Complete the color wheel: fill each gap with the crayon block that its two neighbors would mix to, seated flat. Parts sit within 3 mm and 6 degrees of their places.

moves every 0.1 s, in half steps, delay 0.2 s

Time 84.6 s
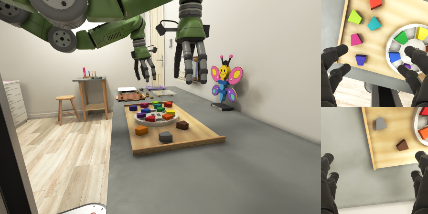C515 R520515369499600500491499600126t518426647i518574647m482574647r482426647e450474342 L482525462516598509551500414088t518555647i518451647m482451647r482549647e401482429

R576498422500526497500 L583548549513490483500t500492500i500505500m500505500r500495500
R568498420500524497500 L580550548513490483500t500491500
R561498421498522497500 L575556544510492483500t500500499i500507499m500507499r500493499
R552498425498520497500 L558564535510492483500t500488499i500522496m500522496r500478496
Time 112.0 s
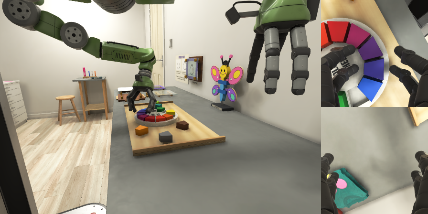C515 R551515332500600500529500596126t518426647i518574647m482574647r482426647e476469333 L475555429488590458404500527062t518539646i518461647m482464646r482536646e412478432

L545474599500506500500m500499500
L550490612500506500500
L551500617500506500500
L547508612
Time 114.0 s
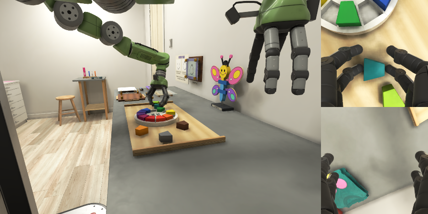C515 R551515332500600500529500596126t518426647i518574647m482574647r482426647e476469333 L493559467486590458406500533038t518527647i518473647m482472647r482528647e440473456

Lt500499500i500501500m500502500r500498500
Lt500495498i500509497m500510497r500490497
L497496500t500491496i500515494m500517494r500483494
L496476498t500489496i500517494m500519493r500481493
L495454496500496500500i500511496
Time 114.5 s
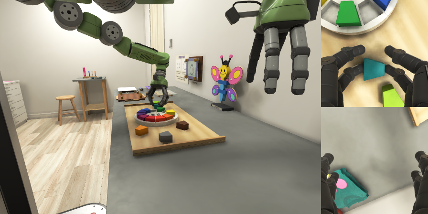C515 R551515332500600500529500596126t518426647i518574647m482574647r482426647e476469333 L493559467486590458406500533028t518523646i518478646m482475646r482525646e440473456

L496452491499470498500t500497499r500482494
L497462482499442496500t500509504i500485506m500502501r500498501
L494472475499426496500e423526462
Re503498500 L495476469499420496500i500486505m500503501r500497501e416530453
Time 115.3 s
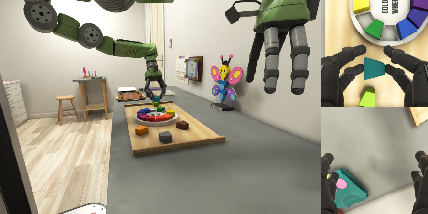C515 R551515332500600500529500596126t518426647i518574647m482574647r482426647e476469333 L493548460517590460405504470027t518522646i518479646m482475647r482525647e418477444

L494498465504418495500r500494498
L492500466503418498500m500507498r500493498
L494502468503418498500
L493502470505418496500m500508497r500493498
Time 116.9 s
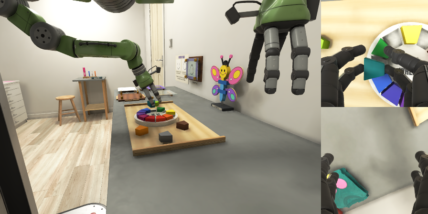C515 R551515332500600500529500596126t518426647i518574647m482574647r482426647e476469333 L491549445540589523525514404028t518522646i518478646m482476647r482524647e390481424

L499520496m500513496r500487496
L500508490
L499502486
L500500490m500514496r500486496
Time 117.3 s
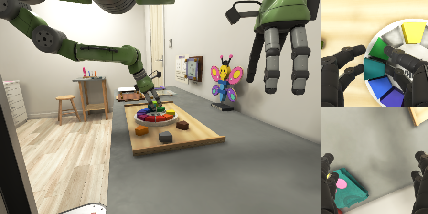C515 R551515332500600500529500596126t518426647i518574647m482574647r482426647e476469333 L492555445540589523524514404028t518522646i518478646m482476647r482524647e391483424

L499502498496500498500
L496506505482500496500m500515496r500486496
L494510509474500495500m500516496
L496506508481500494500
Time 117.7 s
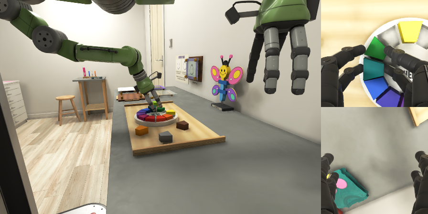C515 R551515332500600500529500596126t518426647i518574647m482574647r482426647e476469333 L492555443540589522524513404028t518522646i518478646m482475647r482523647e391483424

Lm500517495r500486496
hold
Lm500518495
Lt500504500i500496500m500514495r500489496
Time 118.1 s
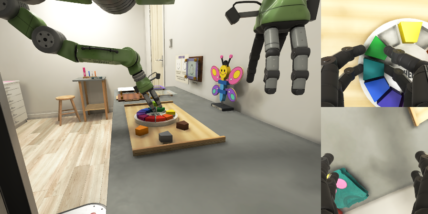C515 R551515332500600500529500596126t518426647i518574647m482574647r482426647e476469333 L492557444543590511524500403028t518522646i518478646m482475647r482523647e390483425

L498500501t500509500i500491500m500508496r500496497
Lt500514500i500486500m500501497r500503497
Lt500514500i500486500m500496498r500507498
Lm500493499r500509499
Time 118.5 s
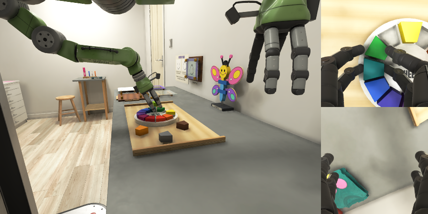C515 R551515332500600500529500596126t518426647i518574647m482574647r482426647e476469333 L492557444543590511524500403034t518525646i518475646m482476646r482524647e390483424

Lm500491500r500511500
Lm500490501r500509501
L497496502m500491502r500506502
L498480504
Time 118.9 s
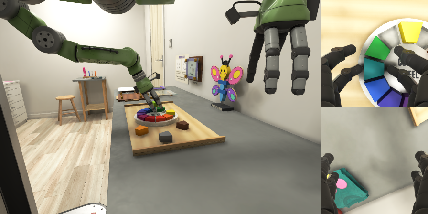C515 R551515332500600500529500596126t518426647i518574647m482574647r482426647e476469333 L492557444543590511524500403061t518539646i518462646m482470645r482532645e390483425

L498462514498502501500r500502501
L501456549498508501500
L504464586500514500500
L504480611500518500500
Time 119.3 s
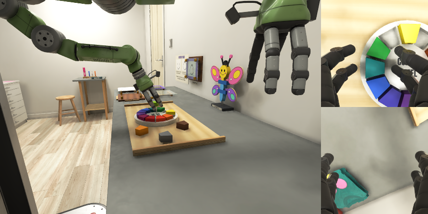C515 R551515332500600500529500596126t518426647i518574647m482574647r482426647e476469333 L492553446543590510524500403062t518539646i518461646m482462647r482539647e390482425

L505494622500520500500
L505504622500520500500
L503510612500518500500
L500516582500514500500
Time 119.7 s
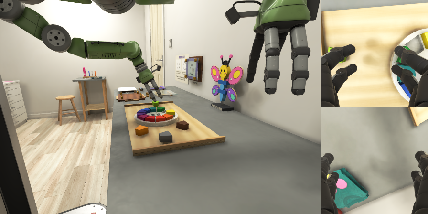C515 R551515332500600500529500596126t518426647i518574647m482574647r482426647e476469333 L493549466544590505512499401062t518539646i518461646m482461647r482539647e397481429

L499522550503508500500
L498516521503504500500
L496504505
hold
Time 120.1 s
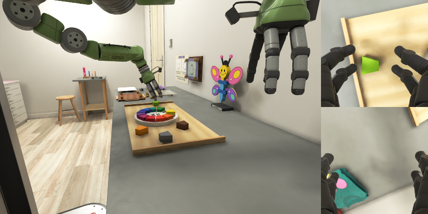C515 R551515332500600500529500596126t518426647i518574647m482574647r482426647e476469333 L494552484544590500501499400062t518539646i518461646m482461647r482539647e406482438

hold
hold
hold
L500500500
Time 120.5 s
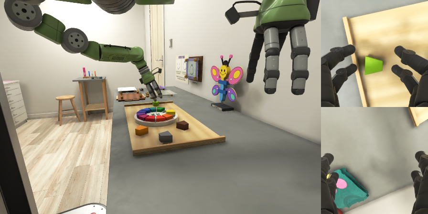C515 R551515332500600500529500596126t518426647i518574647m482574647r482426647e476469333 L494553485544590500500500400062t518539646i518461646m482461647r482539647e406482439

L499500498
L499500498
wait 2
L498514501t500497500i500503500m500503500r500497500
L498526501t500492500i500508500m500508500r500492500
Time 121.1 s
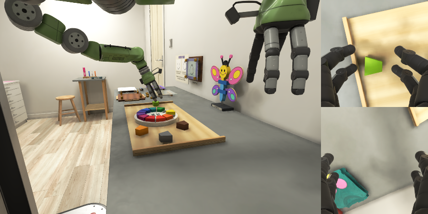C515 R551515332500600500529500596126t518426647i518574647m482574647r482426647e476469333 L494553485544590500500500400062t518539646i518461646m482461647r482539647e406482439

L498528501t500488500i500512500m500512500r500488500
L499522498t500488500i500512500m500512500r500488500
L499512498t500495500i500504500m500504500r500495500
Lt500496499i500507498m500507498r500493498
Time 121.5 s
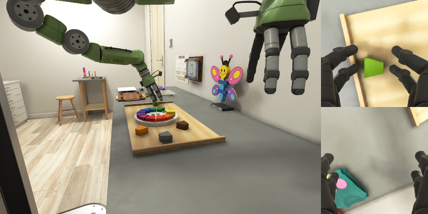C515 R551515332500600500529500596126t518426647i518574647m482574647r482426647e476469333 L494557485543590500500500400049t518532646i518467646m482467647r482533647e407483439

Lt500499500i500502500m500502500r500498500
Lt500496500i500504500m500505500r500495500
Li500503501m500499501r500501501
Lt500497499i500506499m500507498r500494498
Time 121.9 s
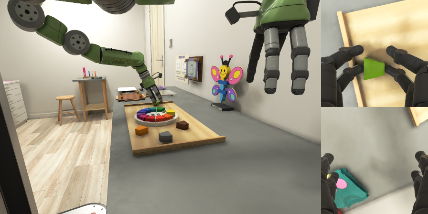C515 R551515332500600500529500596126t518426647i518574647m482574647r482426647e476469333 L494559485544590500500500400034t518525646i518475646m482475646r482525646e407484439

L497494500t500493497i500512496m500514495r500486495
L499474498t500490496i500517494m500520493r500480493
L502452489502504499500i500513495
L512442452504526499500i500507497
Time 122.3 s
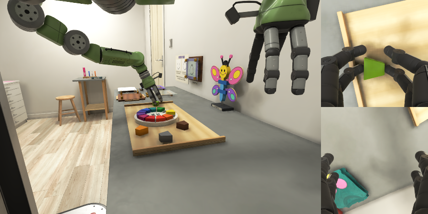C515 R551515332500600500529500596126t518426647i518574647m482574647r482426647e476469333 L494559485544590500500500400024t518521645i518481645m482476646r482524646e407484439

L525444409509548499500t500508504i500487505m500502501r500498501
L535464378510562497500i500485506
L538486363510566497500m500503501r500497501
L539500360509568496500
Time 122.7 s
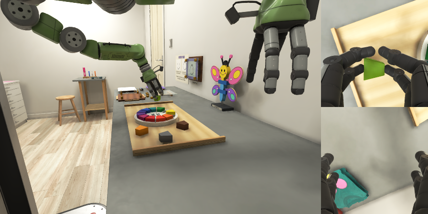C515 R551515332500600500529500596126t518426647i518574647m482574647r482426647e476469333 L497548475544590496483503401007t518514643i518491641m482476646r482524646e405481436

L537504368508564494500m500505499r500495499
L526510397505550494500
L515512429502536496500m500506499r500494499
L507508465500520497500
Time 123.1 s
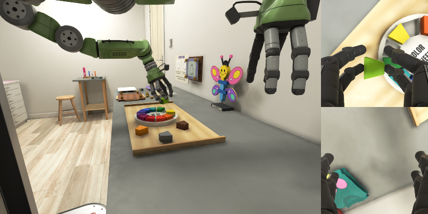C515 R551515332500600500529500596126t518426647i518574647m482574647r482426647e476469333 L505547447541589483441512420027t518522647i518479647m482475648r482525648e407482431

L502502489m500507498r500493498
hold
Lm500508498r500492498
Lm500508498r500492498
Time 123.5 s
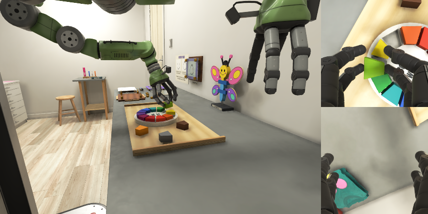C515 R551515332500600500529500596126t518426647i518574647m482574647r482426647e476469333 L507549437540589478429514431027t518522647i518478647m482475648r482525648e409482430

Lm500508497r500491498
Lm500509497
Lr500490497
Lm500509497
Lm500510497
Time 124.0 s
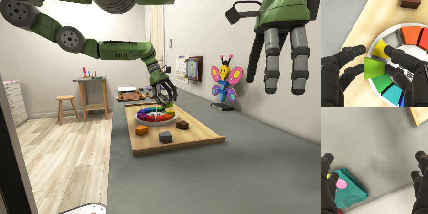C515 R551515332500600500529500596126t518426647i518574647m482574647r482426647e476469333 L507549437540589477429514431027t518522647i518478647m482476647r482524647e409482430

Lr500489497
Lm500511497
L497508500
L497526500r500488496
L497532500m500512497
L496524498
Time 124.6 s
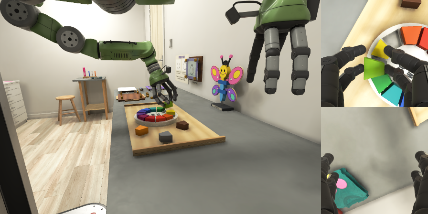C515 R551515332500600500529500596126t518426647i518574647m482574647r482426647e476469333 L507549437540589477429514431028t518522647i518478647m482476647r482524647e409483430

L492512493m500513496r500487496
L487504489
L489500491500500500500m500514496
hold
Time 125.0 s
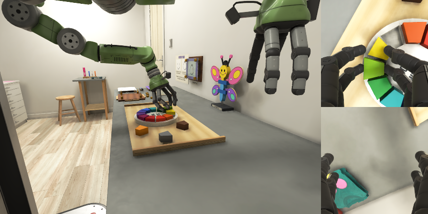C515 R551515332500600500529500596126t518426647i518574647m482574647r482426647e476469333 L507555437540589477429514431028t518522647i518478647m482476647r482524647e409484430

L498504501493500508500m500515496r500487496
L502510506483500517500r500486496
L503510508483500520500m500516496
Lm500517495
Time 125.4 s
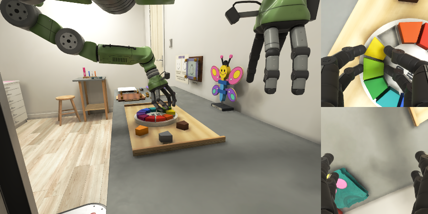C515 R551515332500600500529500596126t518426647i518574647m482574647r482426647e476469333 L506555436538589476429512431028t518522647i518478647m482475647r482523647e409484430

L498500501497500502500
Lm500518495
hold
Lt500506500i500494500m500512495r500492496
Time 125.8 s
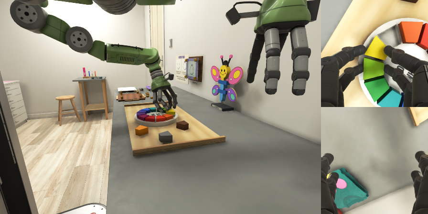C515 R551515332500600500529500596126t518426647i518574647m482574647r482426647e476469333 L507557436530590469428500430028t518522647i518478647m482475647r482523647e415482433

L498498501t500512500i500488500m500506496r500499497
Lt500516500i500483500m500498497r500507498
L498498501i500487500m500495499r500509499
Lm500492500r500510500
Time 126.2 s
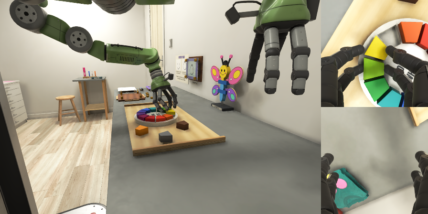C515 R551515332500600500529500596126t518426647i518574647m482574647r482426647e476469333 L507557437531590469428500430037t518527647i518474647m482476646r482524646e416482433

Lm500490501r500510501
Lm500490501
L499488498m500492501r500505501
L496468495m500495501
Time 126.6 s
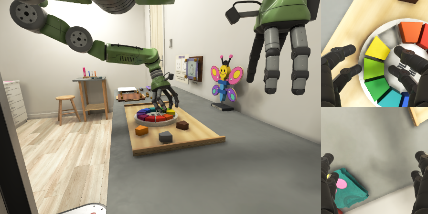C515 R551515332500600500529500596126t518426647i518574647m482574647r482426647e476469333 L507557437531590469428500430061t518539647i518462647m482469645r482534645e416482433

L484458472500498500500
L464460434500494500500
L449474403500490500500
L444486387500490500500
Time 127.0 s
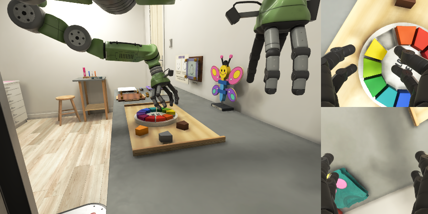C515 R551515332500600500529500596126t518426647i518574647m482574647r482426647e476469333 L506551434531590469429500430061t518539647i518461647m482461646r482539646e413481432

L443498381498490501500
L442500384497488500500
L442504387497488500500
L445508391497490500500
